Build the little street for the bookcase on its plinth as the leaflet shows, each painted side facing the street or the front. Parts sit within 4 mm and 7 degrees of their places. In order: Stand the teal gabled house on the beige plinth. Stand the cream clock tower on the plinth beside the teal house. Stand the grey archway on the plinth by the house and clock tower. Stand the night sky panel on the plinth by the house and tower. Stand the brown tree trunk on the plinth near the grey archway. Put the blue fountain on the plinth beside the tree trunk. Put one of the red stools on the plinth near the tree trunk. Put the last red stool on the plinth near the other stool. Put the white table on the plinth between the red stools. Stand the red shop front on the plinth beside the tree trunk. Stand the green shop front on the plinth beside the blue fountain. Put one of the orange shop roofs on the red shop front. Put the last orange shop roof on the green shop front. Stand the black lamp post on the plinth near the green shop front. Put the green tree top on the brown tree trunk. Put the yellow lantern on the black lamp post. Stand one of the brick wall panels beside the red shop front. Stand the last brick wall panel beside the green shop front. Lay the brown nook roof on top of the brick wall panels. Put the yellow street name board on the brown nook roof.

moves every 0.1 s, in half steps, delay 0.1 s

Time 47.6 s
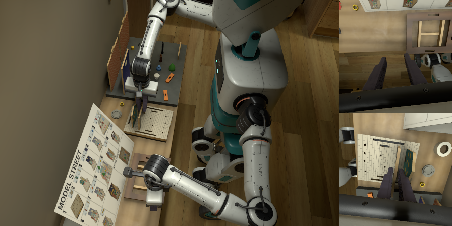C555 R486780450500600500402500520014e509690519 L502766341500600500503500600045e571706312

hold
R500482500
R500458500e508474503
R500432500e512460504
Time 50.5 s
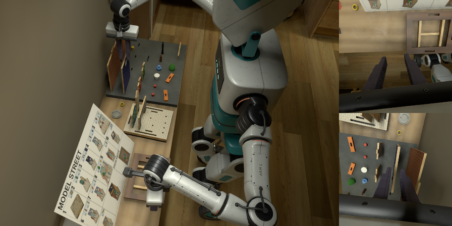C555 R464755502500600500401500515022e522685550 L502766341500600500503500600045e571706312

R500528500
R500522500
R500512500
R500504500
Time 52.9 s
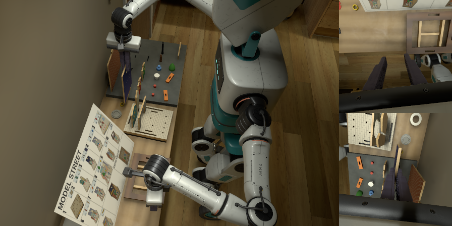C555 R468749478500600501401500517005e517680537 L502766341500600500503500600045e571706312

R519502402500504500500e484492427
R516504413e488498435
R514506426499502502500e491502444
R508514454e493506465
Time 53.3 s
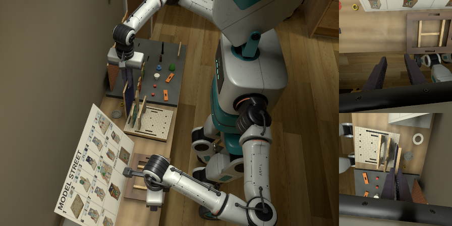C555 R472750457500600501402500519005e513679521 L502766341500600500503500600045e571706312

R505520479e495508486
R502514494498500499500
hold
hold
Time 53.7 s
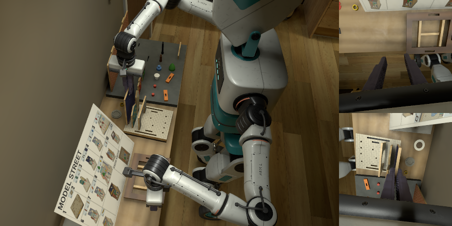C555 R473753453501600500402500520005e512681517 L502766341500600500503500600045e571706312

hold
R499500502
R499502502
R499506502502502501500
R499510502
R499510502500500500500
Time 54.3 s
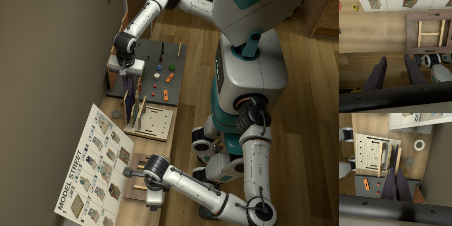C555 R473754453500600501402500520005e511681517 L502766341500600500503500600045e571706312

R500510500
R500510500
R500510500
R500510500
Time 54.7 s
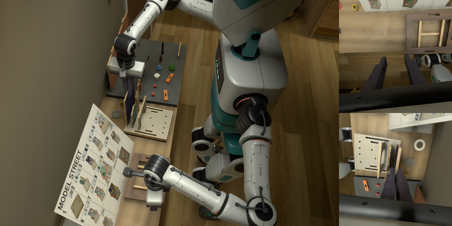C555 R472756453500600500402500520005e511682517 L502766341500600500503500600045e571706312

R500510500
R499510502
R499508502
R500508500
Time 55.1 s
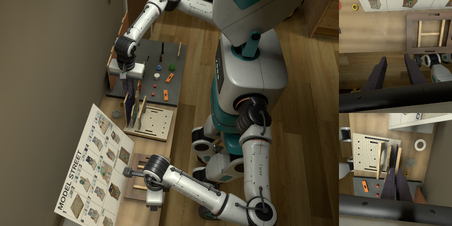C555 R472759453500600500402500520005e511683517 L502766341500600500503500600045e571706312

hold
hold
hold
hold
R500500500500500500510
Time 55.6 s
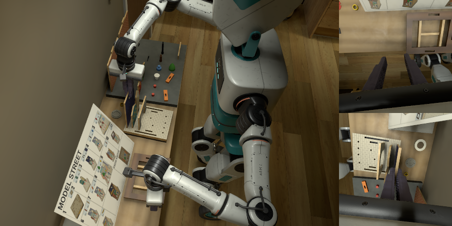C555 R472759453500600500402500520005e510684517 L502766341500600500503500600045e571706312

R500500500500500500509
hold
hold
hold
R500500500
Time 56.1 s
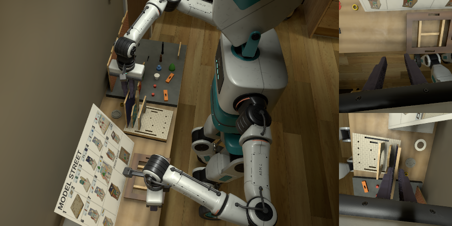C555 R472759453500600500402500520015e510684517 L502766341500600500503500600045e571706312

hold
hold
hold
hold
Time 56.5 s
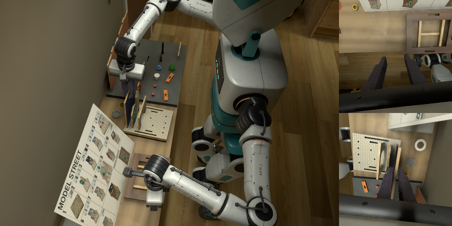C555 R472759453500600500402500520014e510684517 L502766341500600500503500600045e571706312

R500480500
R500458503
R505442514e513466512
R511440533500502500504
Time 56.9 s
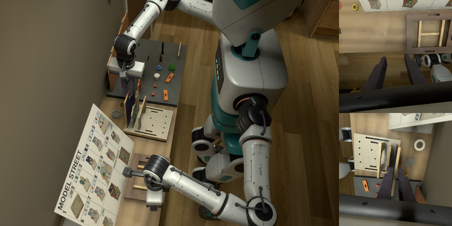C555 R472755453500600500402500520014e511682517 L502766341500600500503500600045e571706312

R522466562
R530502588500502500507
R533520601500504500500e530500598
R535520602501504498503e537502596
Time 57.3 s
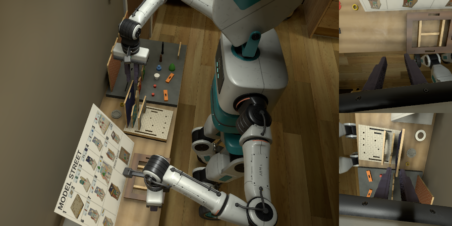C555 R477748466500600500402500521021e516677530 L502766341500600500503500600045e571706312

R536522597501504498500e539510590
R533526598e543516588
R533530598501502498500e548520584
R534532596501504498503e553524580
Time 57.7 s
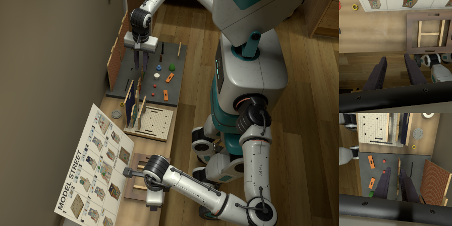C555 R485753487499600500403499524024e525679551 L502766341500600500503500600045e571706312

R534536596501504498500e556528573
R531540594501504498500e558530567
R531546591
R532550589501502498500
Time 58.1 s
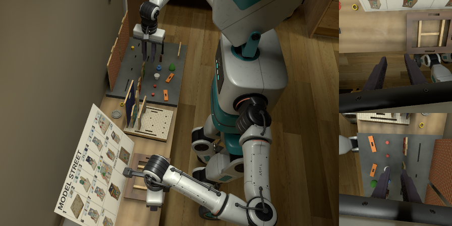C555 R492761508500600500404500527027e538685568 L502766341500600500503500600045e571706312

R532552589501504498500
R530554588
R531554587503504500500
R530552585
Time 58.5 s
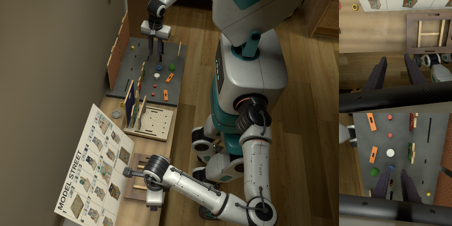C555 R499772528500600500404500529027e553695580 L502766341500600500503500600045e571706312

R528550577500502500500
R522544565500502500500
R512536541
R506530519
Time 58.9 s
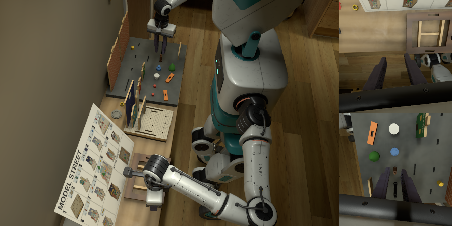C555 R506783544500600499405500531027e567703585 L502766341500600500503500600045e571706312

R503518507
hold
hold
hold
R498512499500502500500
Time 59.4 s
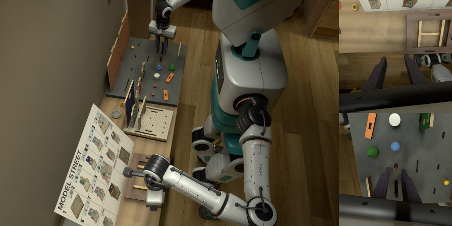C555 R506787547500600500405500531027e569704586 L502766341500600500503500600045e571706312

R498524499
R498532499
R498534499
R500532500
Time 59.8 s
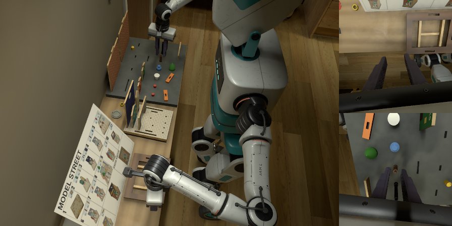C555 R506791547500600500405500532027e567705585 L502766341500600500503500600045e571706312

R500524500
R500514500
R500504500
hold
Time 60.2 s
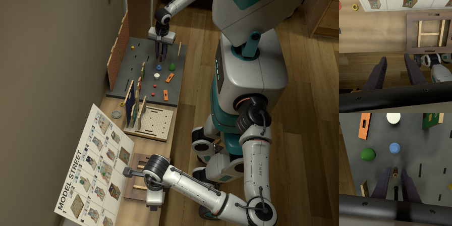C555 R506797547500600500405500532027e566705585 L502766341500600500503500600045e571706312

R500498500502500501473
hold
R500500500500500500500
hold
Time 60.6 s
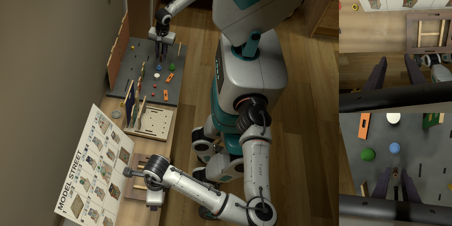C555 R506797547500600501405500532027e566705585 L502766341500600500503500600045e571706312

hold
hold
hold
hold
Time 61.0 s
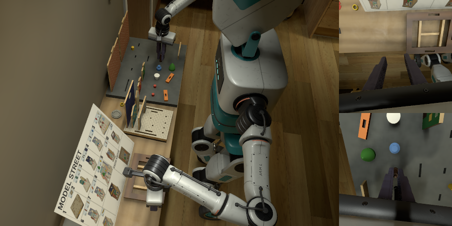C555 R506797547500600500405500532011e566706585 L502766341500600500503500600045e571706312

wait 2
R500488500
R500474500
R500462500
R499458494
